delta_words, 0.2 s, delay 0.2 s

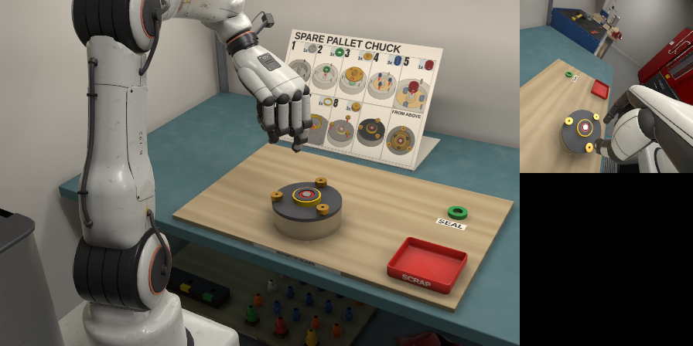R 18 571 1160, 0 100 0, 71 0 -70, 22, tips 21 36 177, 22 97 178, 9 62 106, -14 57 94, -30 56 85. Base. Camera 776, -3 49 87, 100 6 0

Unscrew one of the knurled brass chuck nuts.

R left 3 down 9 near 2 cw 11 close 1t500501500i500500500m500500500r500500500l500500500
